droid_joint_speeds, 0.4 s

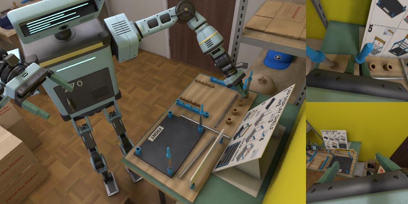R joints 105 38 -43 118 -99 87 31, 447 -101 510, 61 56 -57, 70 -71 5, 110. L joints -15 107 -23 83 -119 -2 58, 433 715 97, 68 20 -70, 29 -96 0, 14. Torso joints 496. Base. Camera 1010 -37 937, -66 27 -70, 47 88 -10

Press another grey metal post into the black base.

[0.00, 0.00, 0.00, 0.00, 0.00, 0.00, 0.00, 0.00, 0.06, 0.08, -0.09, 0.03, 0.04, -0.03, 0.03, 1.00, 0.000, 0.000, 0.000, 0.000]
